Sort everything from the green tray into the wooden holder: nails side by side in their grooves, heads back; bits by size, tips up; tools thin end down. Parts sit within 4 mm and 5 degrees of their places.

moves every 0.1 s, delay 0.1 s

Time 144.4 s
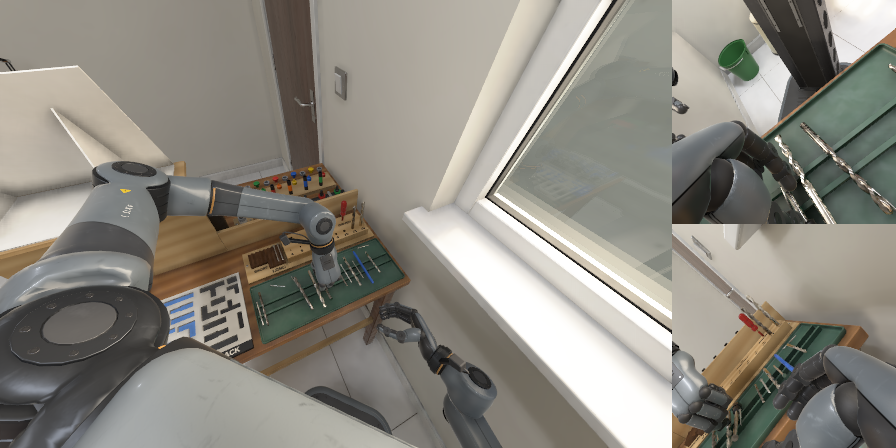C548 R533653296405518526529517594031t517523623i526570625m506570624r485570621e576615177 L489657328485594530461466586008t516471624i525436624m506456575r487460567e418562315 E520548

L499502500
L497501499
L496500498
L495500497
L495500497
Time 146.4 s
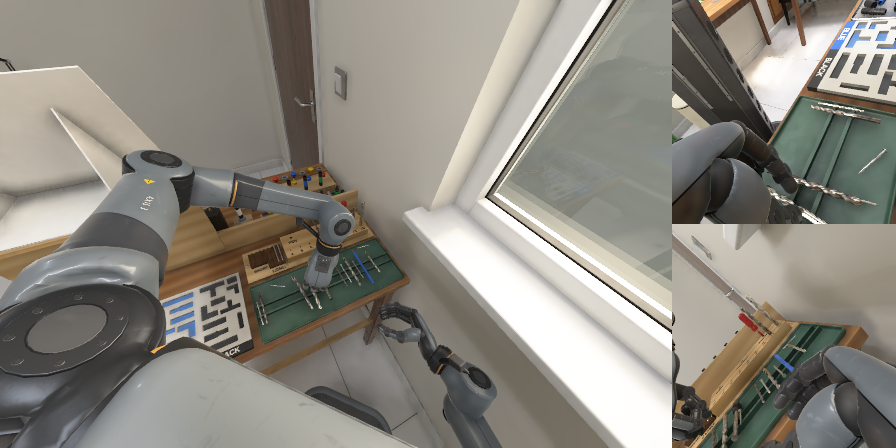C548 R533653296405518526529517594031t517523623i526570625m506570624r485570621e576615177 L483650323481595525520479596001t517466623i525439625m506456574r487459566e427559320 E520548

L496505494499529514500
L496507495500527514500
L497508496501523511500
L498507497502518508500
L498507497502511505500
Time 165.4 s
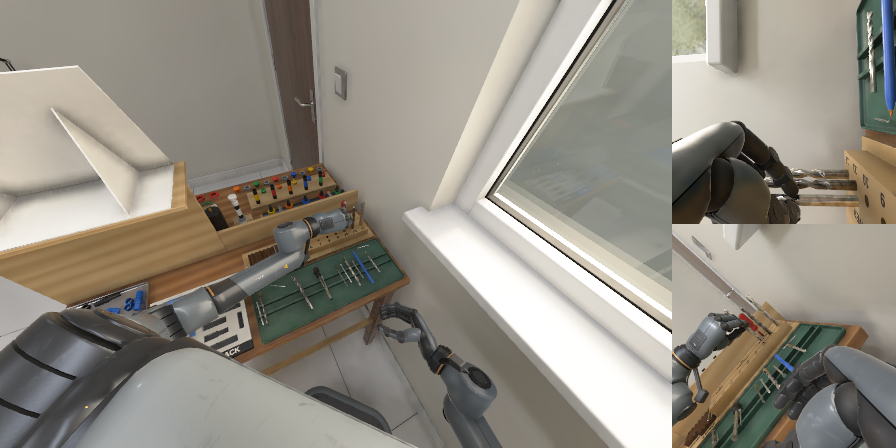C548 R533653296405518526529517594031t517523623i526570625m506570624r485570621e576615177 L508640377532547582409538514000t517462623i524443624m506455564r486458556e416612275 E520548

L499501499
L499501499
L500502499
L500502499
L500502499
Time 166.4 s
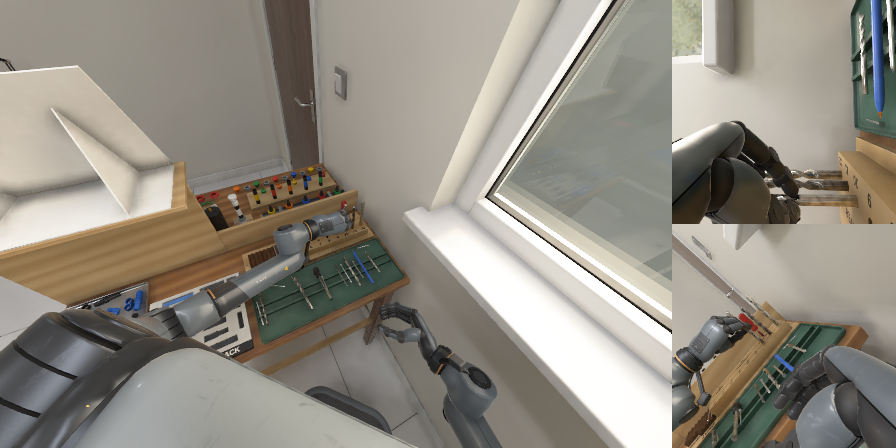C548 R533653296405518526529517594031t517523623i526570625m506570624r485570621e576615177 L507642376532547582409538514000t517462623i524443624m506455564r486458556e417612274 E520548

L500503499501500500500
L500504499502500500500
L500504498502500500500
L499504498502500500500
L499505499502500500500
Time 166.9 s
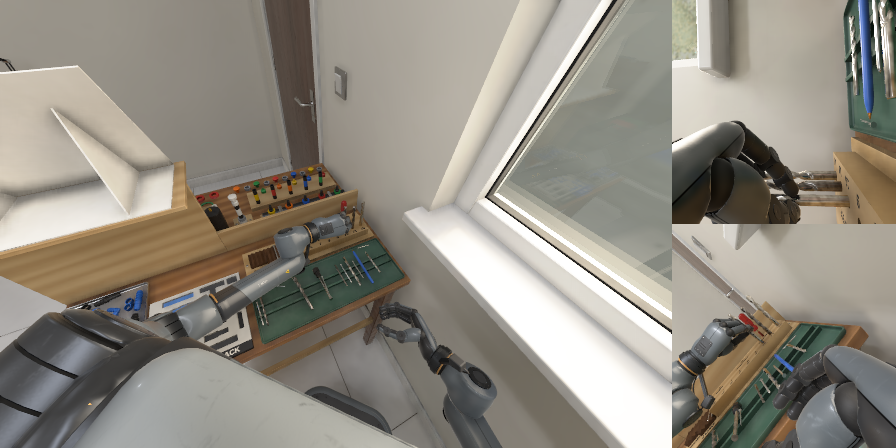C548 R533653296405518526529517594031t517523623i526570625m506570624r485570621e576615177 L507644375532545584409538515000t517462623i524443624m506455564r486458556e418614272 E520548

L500505500
L501505500
L501505500
L500505500
L500504500
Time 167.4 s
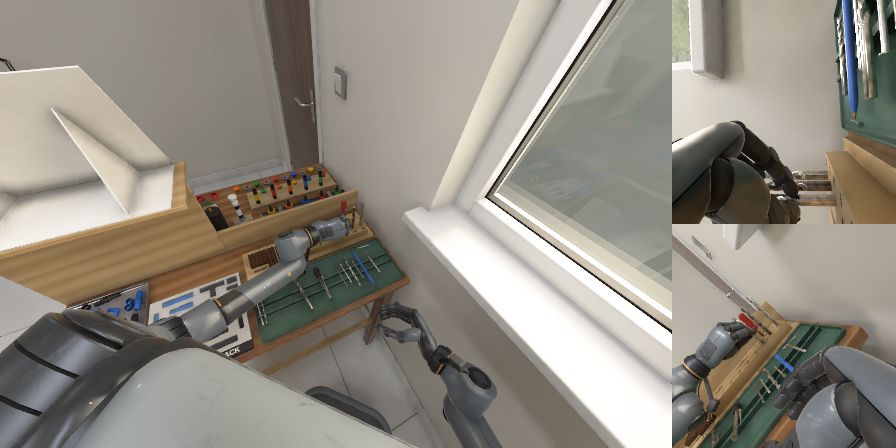C548 R533653296405518526529517594031t517523623i526570625m506570624r485570621e576615177 L507647375532543584409538516000t517462623i524443624m506455564r486458556e421616271 E520548

L500504500
L500503500
L500502500
Lt502493498i499508497
Lt501500500i500501500
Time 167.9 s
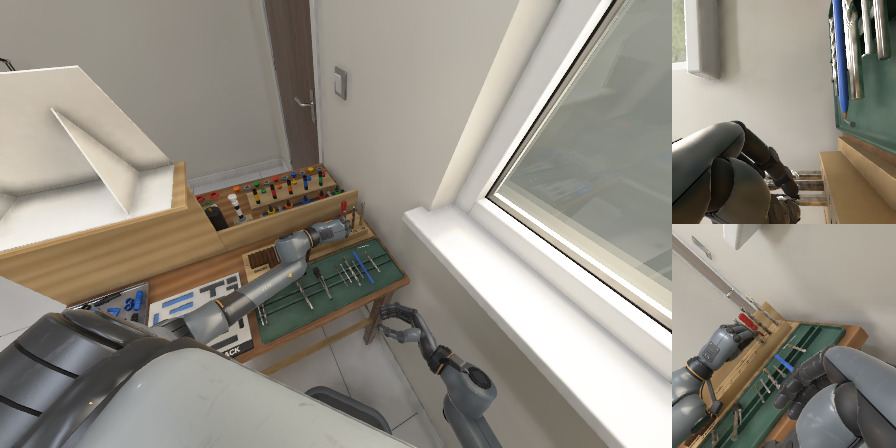C548 R533653296405518526529517594031t517523623i526570625m506570624r485570621e576615177 L507649375532543584409538516000t517462623i524443624m506455564r486458556e422616270 E520548

Lt500501500i500499500
Lt500501500i500498500
Lt500502500i500498500
Lt500502500i500497500
Lt500503500i500497500
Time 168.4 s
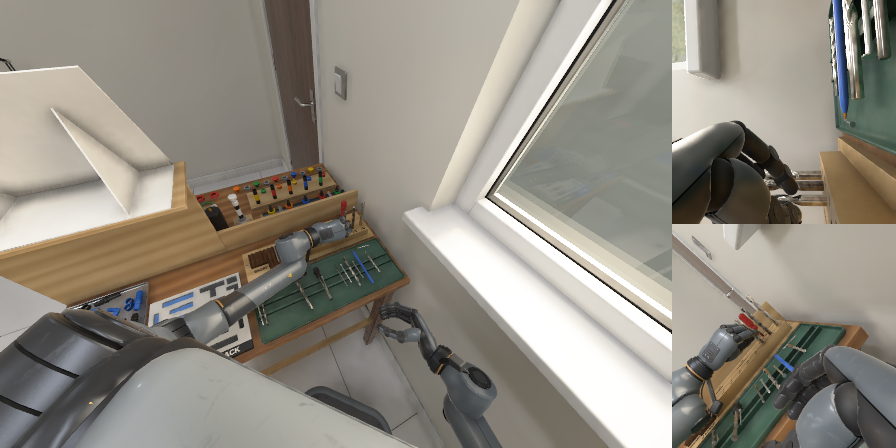C548 R533653296405518526529517594031t517523623i526570625m506570624r485570621e576615177 L507649375532543584409538516001t516465624i525440625m506455564r486458556e422616270 E520548

Lt500504500m500501504r500501503
Lm500501507r500501505
Lm500502507r500500506
Lm500500506r500501506
Lm500500505r500501505
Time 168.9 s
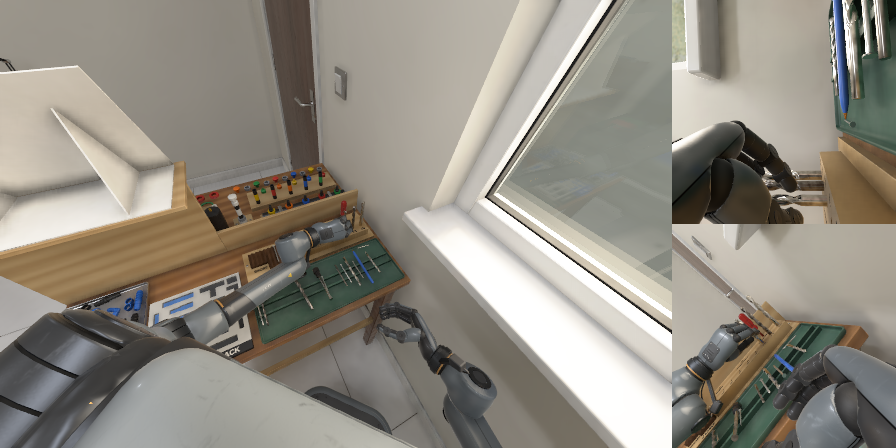C548 R533653296405518526529517594031t517523623i526570625m506570624r485570621e576615177 L507649375532543584409538516005t516469624i525438625m506457571r487458562e422616270 E520548

Lr500501504
hold
hold
hold
hold
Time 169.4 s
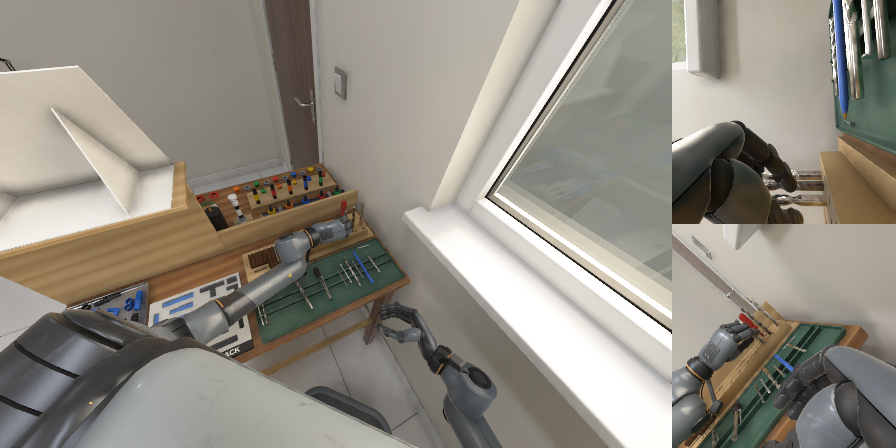C548 R533653296405518526529517594031t517523623i526570625m506570624r485570621e576615177 L507649375532543584409538516006t516469624i525438625m506457575r487459567e422616270 E520548

hold
L499497495
L498494490499500500500t501499500
L494490483493498500500t501495499i500504499m500500499r500500499
L490487476486497499500t500499500i500502500m500499500r500501500
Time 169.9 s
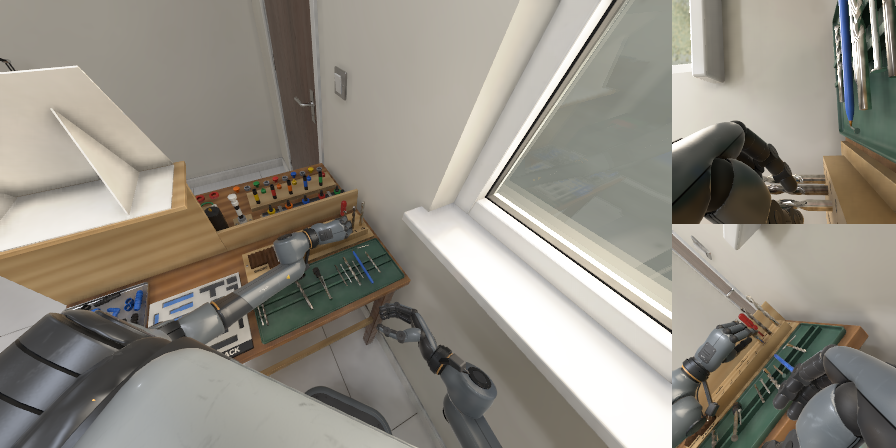C548 R533653296405517526529517594031t517523623i526570625m506570624r485570621e576615177 L506648372532545583409538514005t517469624i525438625m506457575r487459567e420616269 E520548

L485487470479496497500t500496499i500503499
L481490466474495496500t500501500i500499500m500500501r500500501
L479493466471494496500
L478495467470494495500
L477498469470494494500
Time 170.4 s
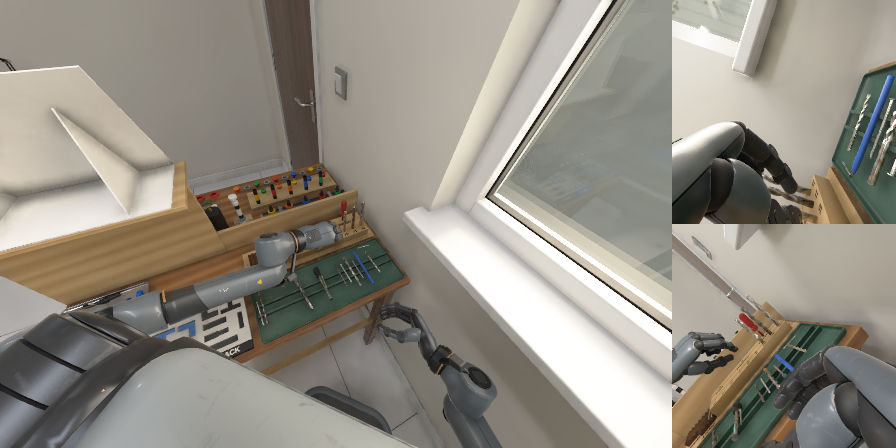C548 R533653296405517526529517594031t517523623i526570625m506570624r485570621e576615178 L497643355529576559411544487003t517467623i525440624m506456575r487460567e398599270 E520548

L477500470470494494500
L477502472470493494500
L477504473470492493500
L477507474470492493500
L477510475470492492500
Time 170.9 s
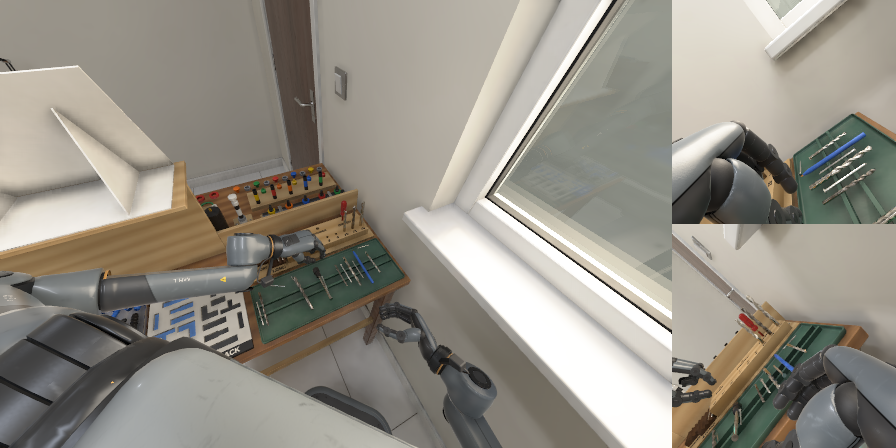C548 R533653296405517526529517594031t517523623i526570625m506570624r485570621e576615178 L484644337535593513421536451003t517468623i525439624m506456575r487460567e385574272 E520548

L478512476471492492500
L480514478474492492500
L484516482481494494500
L489517485487496496500
L494515490493498498500
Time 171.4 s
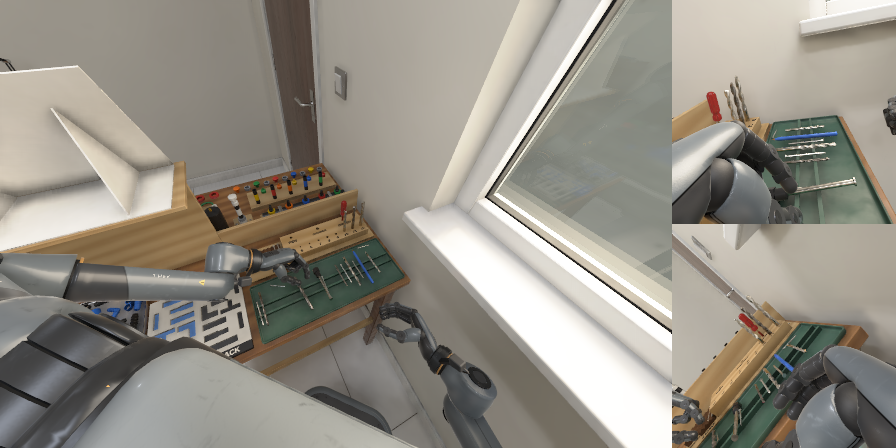C548 R533653296405518526529517594031t517523623i526570625m506570624r485570621e576615177 L474651324548585477433518428003t517468623i525439624m506456575r487460567e383559275 E520548

L498511495498500499500
L500506498
hold
hold
L500506501
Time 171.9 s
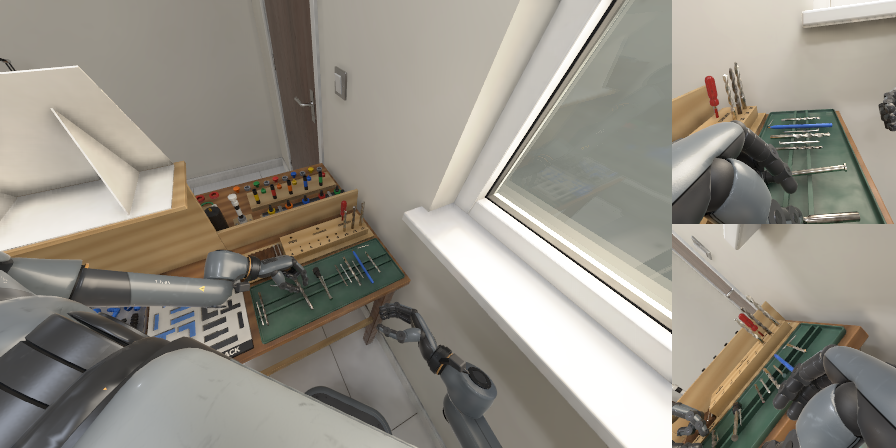C548 R533653296405518526529517594031t517523623i526570625m506570624r485570621e576615177 L473655321549583474434517427003t517468623i525439624m506456575r487460567e383561275 E520548

L500512501
L500514500
L500514500
L500510500
L500506500
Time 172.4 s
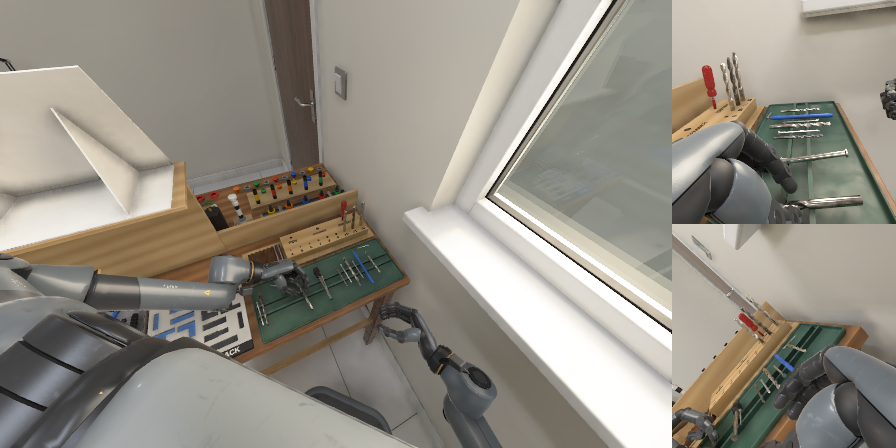C548 R533653296405518526529517594031t517523623i526570625m506570624r485570621e576615177 L473662322549583474434516427003t517468623i525439624m506456575r487460567e384566276 E520548

hold
L500500500500499501500t500498500i500501500
L500500500498496502500t500496500i500503500
L500500500497493502500
L499500499496492502500t500496500i500503500
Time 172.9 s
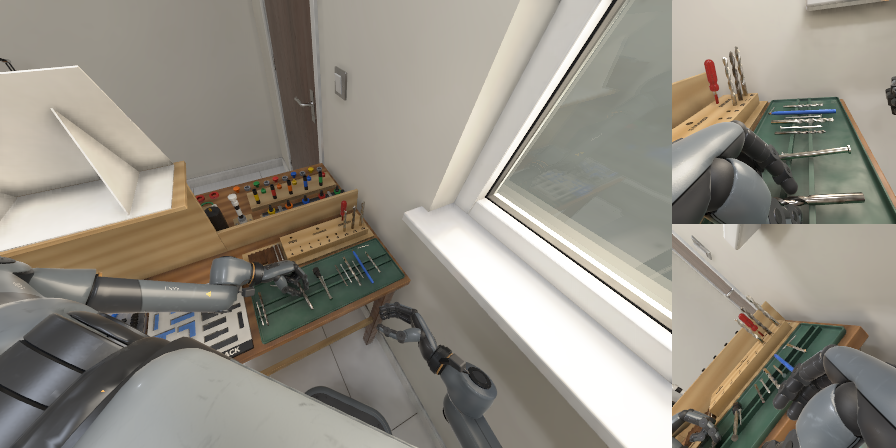C548 R533653296405518526529517594031t517523623i526570625m506570624r485570621e576615177 L473663322549584475437514424000t517465623i525441624m506456575r487460567e384568275 E520548

L500500499496493502500t500496500i500503500
L500500500498496502500t500499500i500499500
Lt501496499i500504499m500500499r500500499
Lt501492497i499509497m500500497r500500497
Lt501489496i499512495
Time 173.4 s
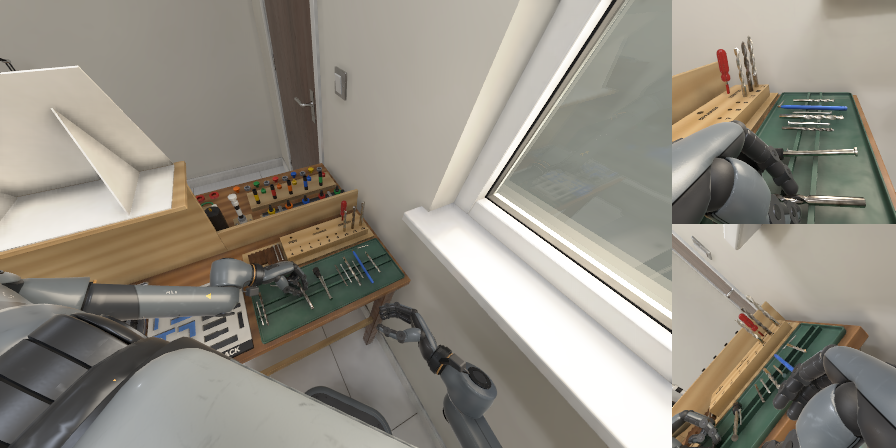C548 R533653296405518526529517594031t517523623i526570625m506570624r485570621e576615178 L473663322548584475443509419000t517463623i524442625m506456575r487460567e383569271 E520548

Lm500500497r500500497
Lt502488496i499512495m500500497r500500497
L500499500i499511496m500500497r500500497
L501494501m500500497r500500497
L502488504501500500500m500500497r500500497
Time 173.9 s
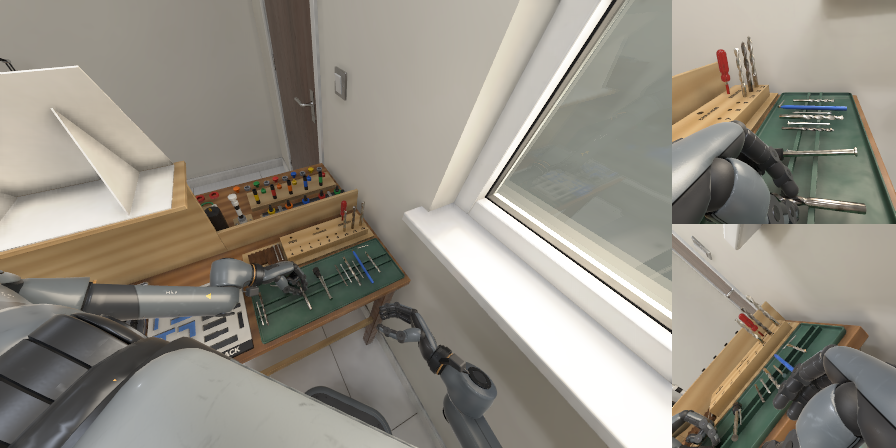C548 R533653296405518526529517594031t517523623i526570625m506570624r485570621e576615178 L473662322548584475443509419000t516462623i524444624m506456570r487460562e383569271 E520548

L506480509507503503500
L510474513514506506500m500500497r500499497
L515472519521508508500
L518472524525509508500m500500497
L519475527527510508500t504489497m500499498r500499499
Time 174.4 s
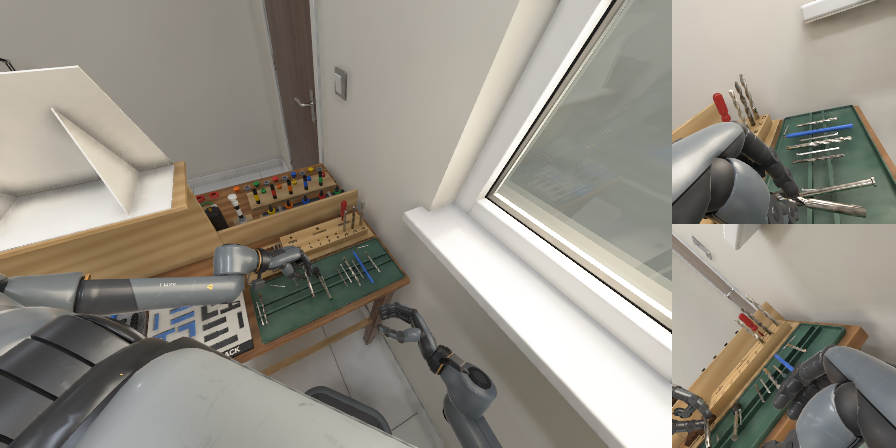C548 R533653296405517526529517594031t517523623i526570625m506570624r485570621e576615178 L477652328540591489435520426000t515462623i524444624m506456566r487459558e382568270 E520548

L519479528529510508500
L519482528529510508500
L519484528529509507500
L519488528529509507500
L518491528529509507500
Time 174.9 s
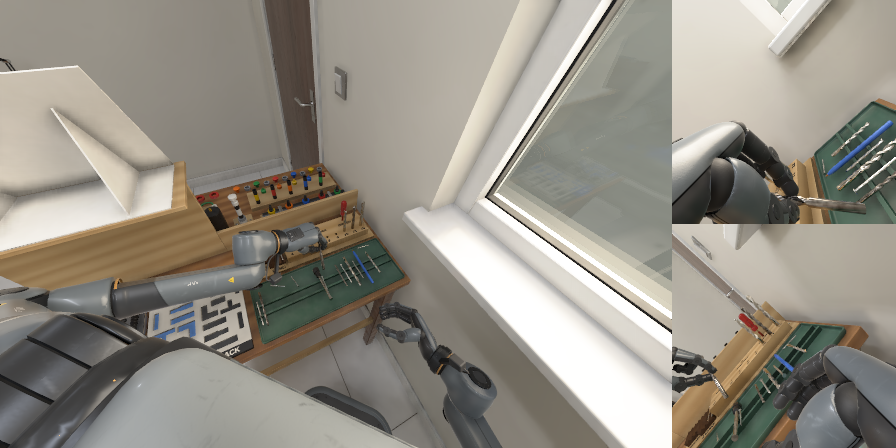C548 R533653296405518526529517594031t517523623i526570625m506570624r485570621e576615178 L488640347527589537418542461000t516462623i524444624m506455564r487458557e387581269 E520548

L518494528529509506500
L517497529529509505500
L515500528528509505500
L513502527525509504500
L510504523521508503500
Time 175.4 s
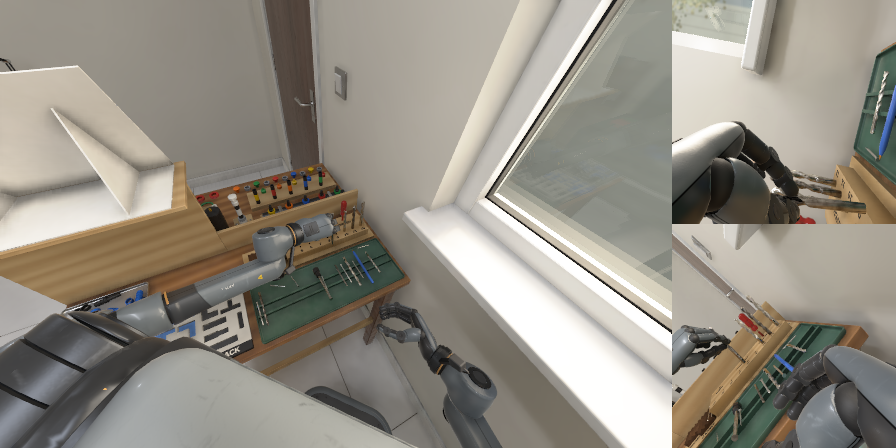C548 R533653296405518526529517594031t517523623i526570625m506570624r485570621e576615177 L497637364529561574410543500000t516462623i524444624m506455564r487458557e400601269 E520548

L507504519516506502500
L503503514508503501500
L501501509
L500500504
hold
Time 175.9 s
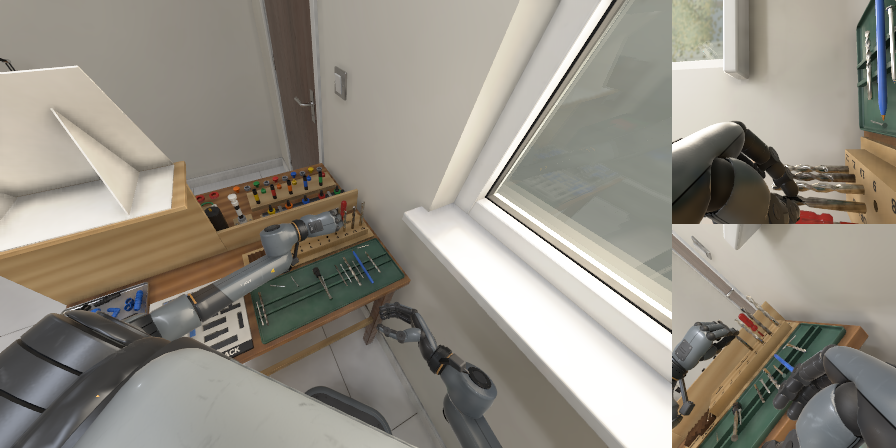C548 R533653296405518526529517594031t517523623i526570625m506570624r485570621e576615177 L500638372533547582409539515000t516462623i524444624m506455564r487458557e410610270 E520548

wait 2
Lt504488496m500500499r500499499
hold
L500501499
L500502499500500499500
L500502499
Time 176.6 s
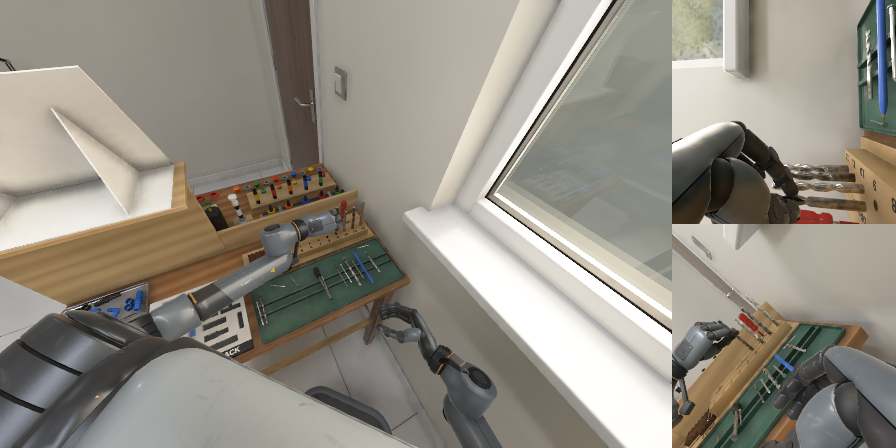C548 R533653296405518526529517594031t517523623i526570625m506570624r485570621e576615177 L500638372533547582409539514000t516462623i524443624m506455563r486457556e410610270 E520548

hold
L500502499
hold
L500502499
L500502500
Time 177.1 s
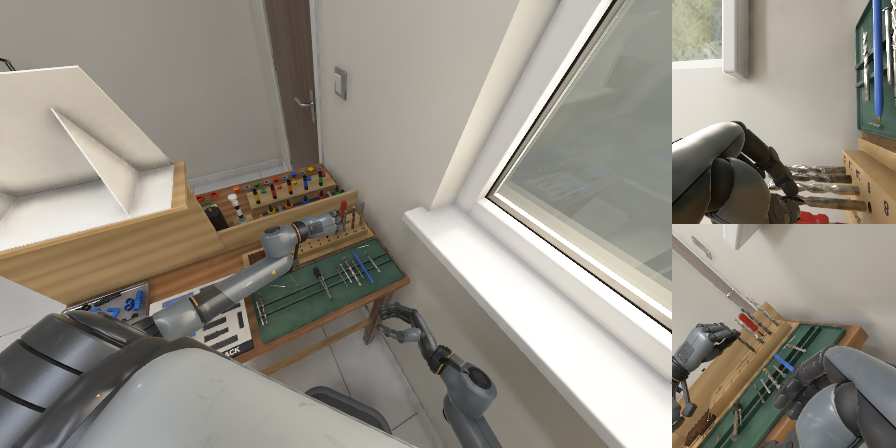C548 R533653296405518526529517594031t517523623i526570625m506570624r485570621e576615177 L500640372533547582409540514000t516462623i524443624m506455563r486457556e411611269 E520548

L500502500
L500502500
L500502500
L500502500
L500502500500500499500
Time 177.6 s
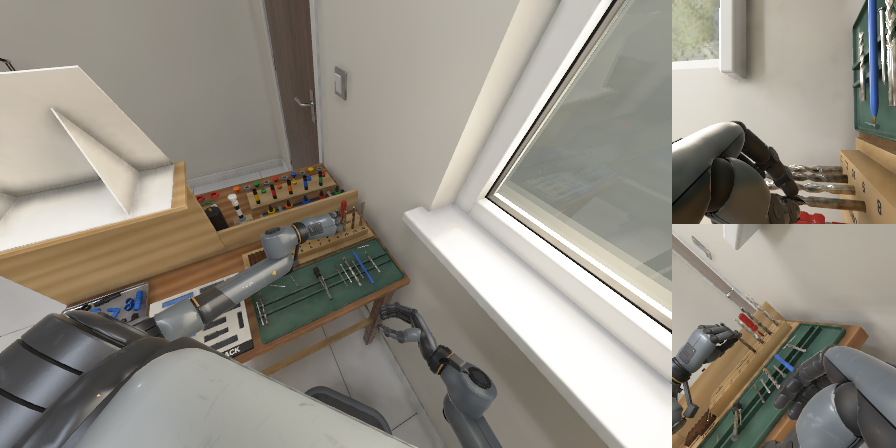C548 R533653296405518526529517594031t517523623i526570625m506570624r485570621e576615177 L500641372533547582409540514000t516462623i524443624m506455563r486457556e411611269 E520548

L500503500
L499504500499500499500
L498504500498500498500
L499505501
L499505501499500498500
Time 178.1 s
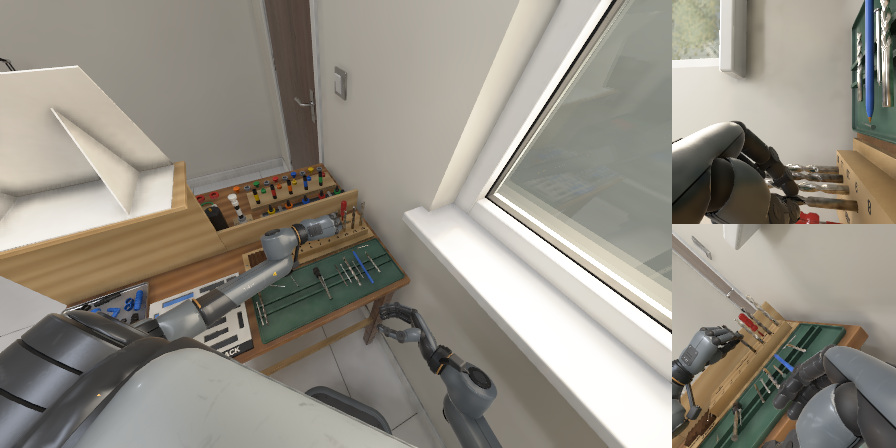C548 R533653296405518526529517594031t517523623i526570625m506570624r485570621e576615177 L500643372534547581410542514000t516462623i524443624m506455563r486457556e412612268 E520548

L499505500
L500505500
L500505500
L500505500
L500504500
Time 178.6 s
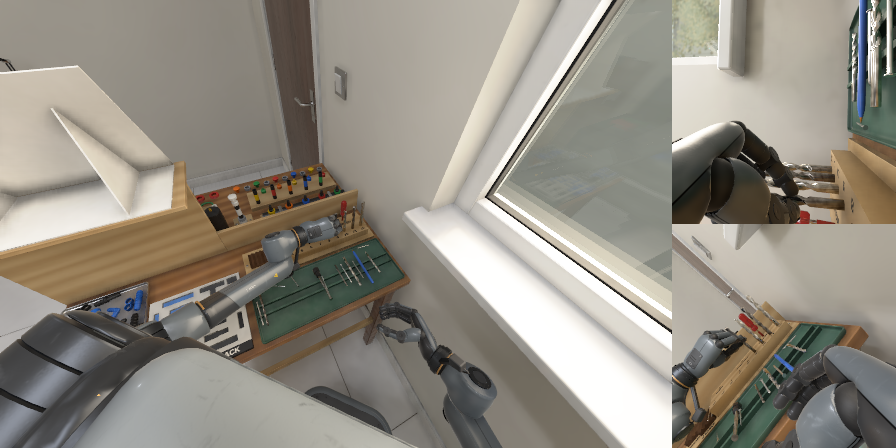C548 R533653296405518526529517594031t517523623i526570625m506570624r485570621e576615178 L500646372535547581411544513000t516462623i524443624m506455563r486457556e414613268 E520548

L500503500
L500503500
L500503500
Lt502494498i499506498
Lt501500500i500501500
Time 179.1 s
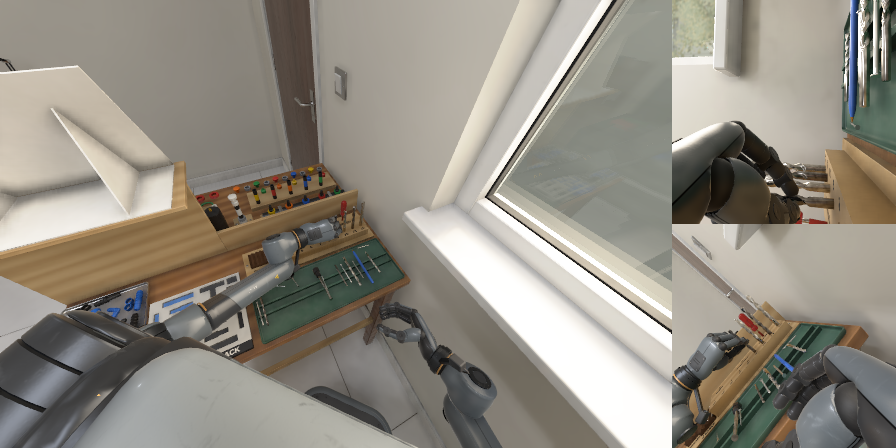C548 R533653296405518526529517594031t517523623i526570625m506570624r485570621e576615177 L500648372535547581411544513000t516462623i524443624m506455563r486457556e415614267 E520548

Lt500501500i500499500
Lt500502500i500498500
Lt500502500i500498500
Lt500502500i500497500
Lt500503500i500497500
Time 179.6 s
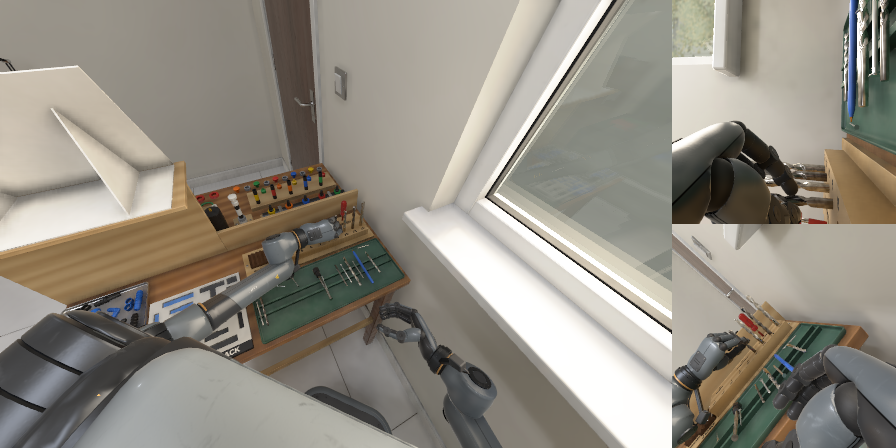C548 R533653296405518526529517594031t517523623i526570625m506570624r485570621e576615177 L500648372535547581411544513000t516464624i525441625m506455563r486457556e415614267 E520548

Lt500504500i500498500m500501505r500502504
Lm500502507r500501505
Lm500502508r500500506
Lm500500506r500501506
Lm500499505
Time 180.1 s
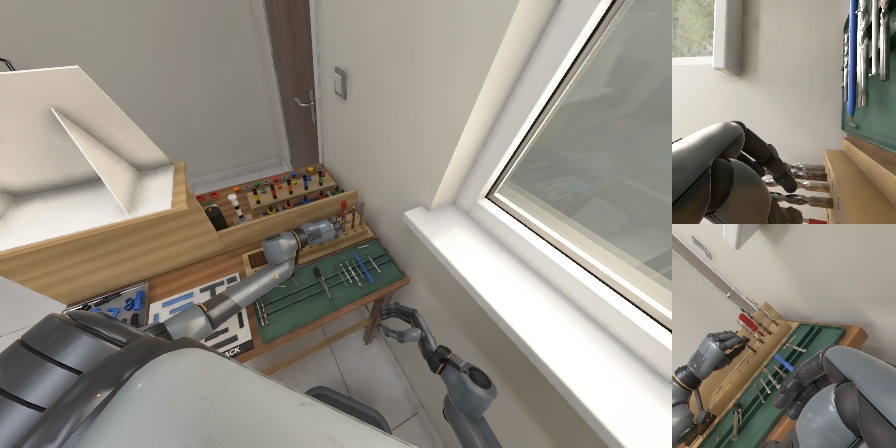C548 R533653296405518526529517594031t517523623i526570625m506570624r485570621e576615177 L500648372535547581411544513004t516469624i525438625m506457570r487458561e415614267 E520548

Lr500502504
Lt501501500i500499500
hold
L500498497t500506500i500494500
L501495492t500511500i501489500
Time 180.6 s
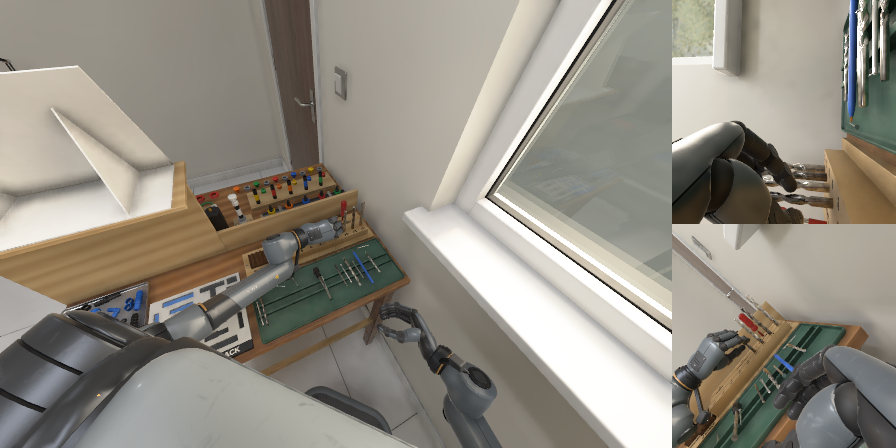C548 R533653296405518526529517594031t517523623i526570625m506570624r485570621e576615177 L500648372535547581411544513006t517470624i525438625m506456574r487460566e415614267 E520548

L501490482499502500500t500516500i502485500
L502484471498505501500t500518500i501483500
L502481461496510503500
L501482454493516506500
L500488454491521509500
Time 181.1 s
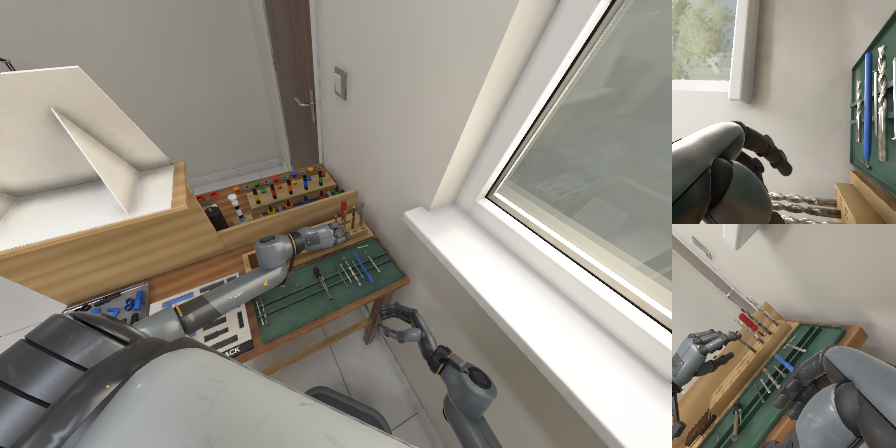C548 R533653296405517526529517594031t517523623i526570625m506570624r485570621e576615178 L501640357542552574411541521037t517490624i527417625m506456574r487460566e405608264 E520548

L500496459490524512500
L499503466490526514500
L497507473490526516500e497450545
L495510479490525518500e508461544
L494513484490525520500e516472542
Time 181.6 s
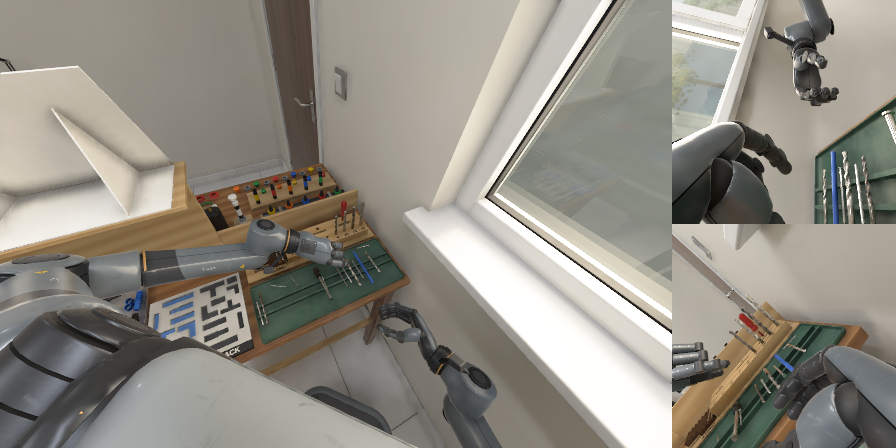C548 R533653296405518526529517594031t517523623i526570625m506570624r485570621e576615177 L501641338552572545418528550039t517492624i527416625m506456574r487460566e392579283 E520548

L494515488491525520500
L494517491492524520500
L494517494494522518500
L494514497496518515500
L495511499497513511500
